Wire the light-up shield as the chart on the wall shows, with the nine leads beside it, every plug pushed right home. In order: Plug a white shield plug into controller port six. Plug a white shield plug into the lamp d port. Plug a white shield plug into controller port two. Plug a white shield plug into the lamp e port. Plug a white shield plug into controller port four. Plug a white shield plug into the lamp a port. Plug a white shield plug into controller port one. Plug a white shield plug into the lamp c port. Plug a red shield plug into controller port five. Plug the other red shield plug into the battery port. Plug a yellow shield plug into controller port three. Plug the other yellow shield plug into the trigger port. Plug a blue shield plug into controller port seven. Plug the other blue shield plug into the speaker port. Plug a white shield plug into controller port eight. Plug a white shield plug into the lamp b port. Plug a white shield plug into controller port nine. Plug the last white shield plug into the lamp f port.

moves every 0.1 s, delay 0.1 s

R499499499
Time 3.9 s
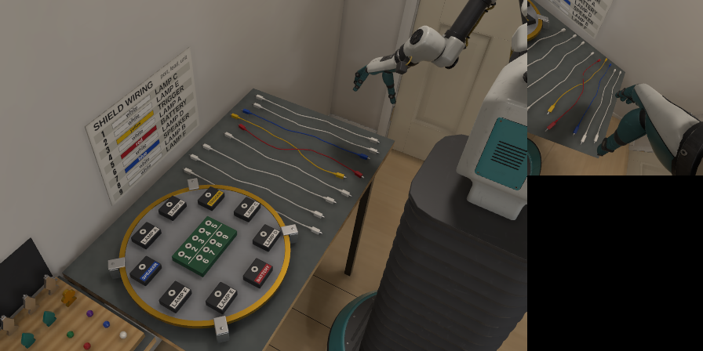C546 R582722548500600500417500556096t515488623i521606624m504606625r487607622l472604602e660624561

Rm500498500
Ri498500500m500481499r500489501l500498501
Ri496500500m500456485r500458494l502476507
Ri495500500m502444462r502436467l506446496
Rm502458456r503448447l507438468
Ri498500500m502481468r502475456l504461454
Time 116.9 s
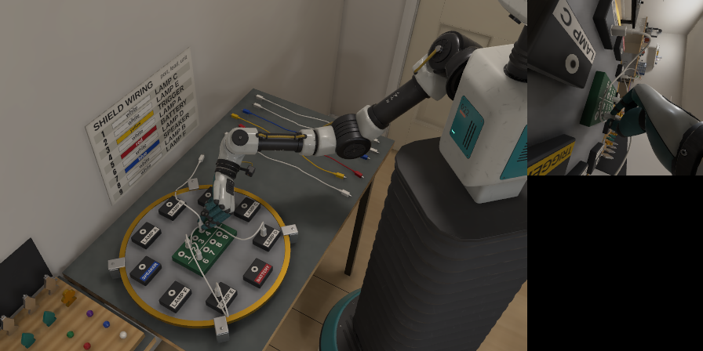C546 R460762459429559461548499412000t516536624i516557626m507545563r490543556l478542551e559723501

Rt505525490i505476489
Rt505526489i504474487
Ri504474487
R501502500
R501504500
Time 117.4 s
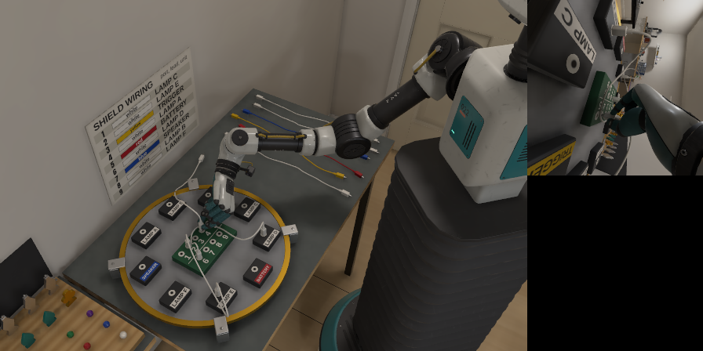C546 R460762459429559461548499412000t516536624i516557626m507545563r490543556l478542551e559723501

R500505501
R500507501
R499508501
R499509499
R500509499
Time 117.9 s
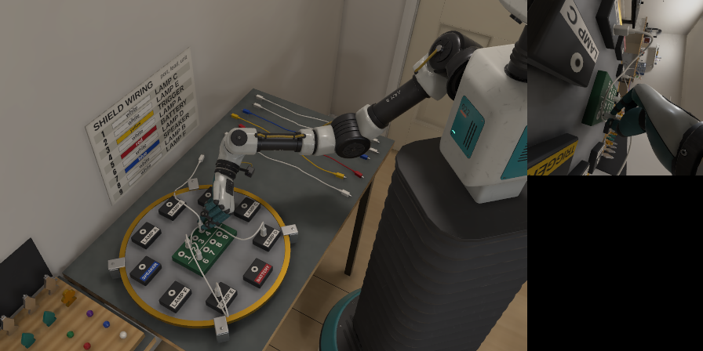C546 R459763459429558460548499412000t516537624i516557626m507545563r490543556l478542551e558722501

R501509498
R503509499
R503509500
R503507501t507525490i505474488
R502506502
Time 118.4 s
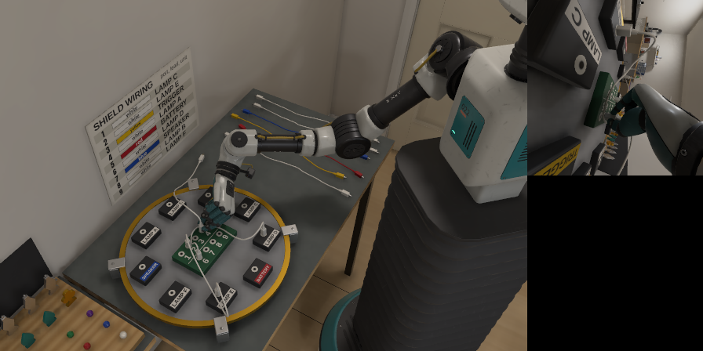C546 R460764459429558461548499412000t515537624i516557626m507545563r490543556l478542551e558723501

R502506503
R500507503
R499507503
R499507502
R498507501
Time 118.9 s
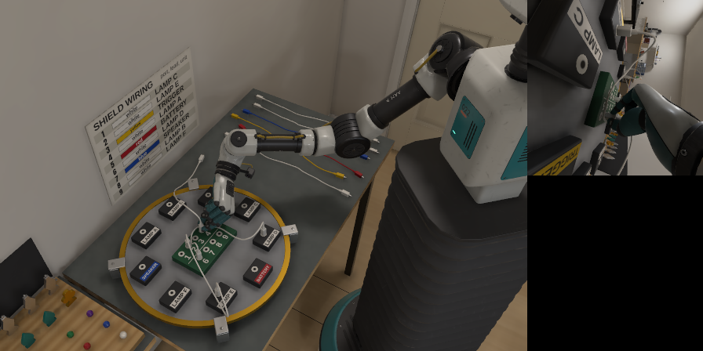C546 R460764459429558460548499412000t515538624i516558626m507545563r490543556l478542551e558722501

R498508499
R499508499
R501508500
Rt508523490
hold
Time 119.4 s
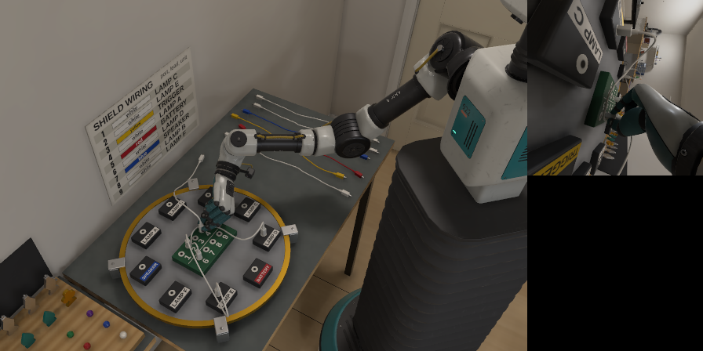C546 R460764459429558460548499412000t515538624i516558626m507545563r490543556l478542551e558722501

hold
R501503500t504512496i502486495
R501499500t499500500i500499500
R501499499t500498500i500502500
R501499499t500496500i499504500
R501498499t501492500i500507499m500500502r500499502l500499501
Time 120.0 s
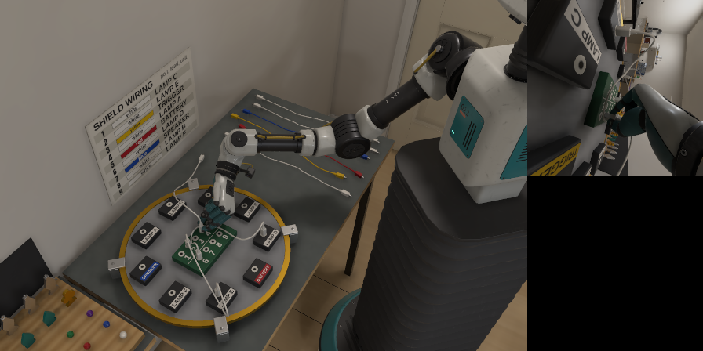C546 R460764459429559461548499412002t514536624i515560626m507545563r490543556l478542551e559723501

Ri499506499m500501504r500500504l501498505
Ri500503499m500499504r500499505l500499504
Rt500499500m500498507r500499503l501498504
R502496500i500499500m500499506r500497504l500499504
R503495501m500501504l501499504
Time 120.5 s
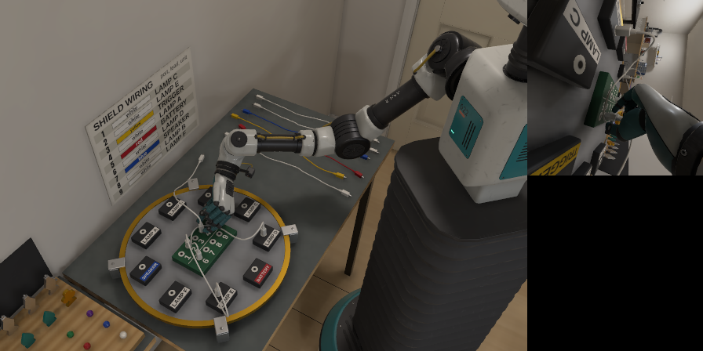C546 R460764459429559461548499412012t515528624i515566625m507544568r490542561l478540555e559723501

R506492503m500500502r500498503l500501503
R509488504m499500502r500500502l500500502
R512481505l500500501
R512474505m500500502r500501501
R511466505m500500501r500500501
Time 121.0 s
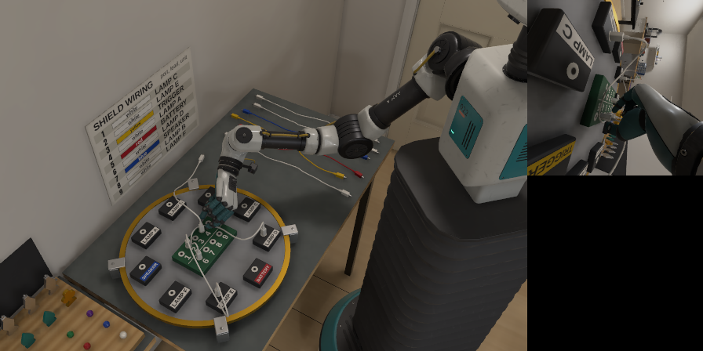C546 R462760461429559461548499412011t515529624i515565625m506544573r490540565l478539559e562725503

R508459503r500500501
R506452502499500500500
R504448501
R503450504500501499500
R502455507500503499500
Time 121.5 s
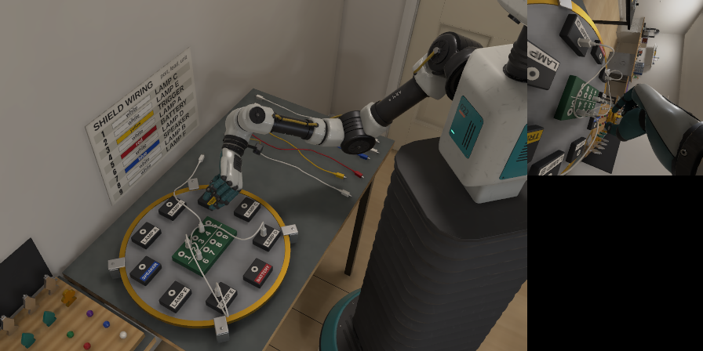C546 R466742463429559461547499412011t515529624i515565625m506544574r490540566l479539559e563725508

R502469516501507498500
R502481523501511497500
R503495532501515495500
R503505538500518495500
R504511544500521495500
